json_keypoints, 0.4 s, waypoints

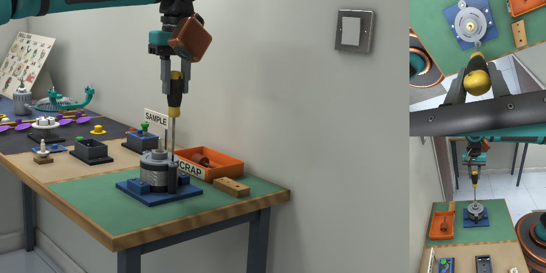R 645 -157 256, 0 0 -100, 88 -47 0, 33. Camera -278 -803 442, 83 51 -25, 53 -85 4
{"arm": {"points": [645.7, -156.9, 375.8, 622.0, -144.6, 255.8, 668.8, -169.6, 255.7]}}

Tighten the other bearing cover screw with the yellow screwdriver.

{"arm": {"points": [647.6, -156.7, 375.9, 630.0, -168.4, 255.9, 666.5, -145.4, 256.0]}}
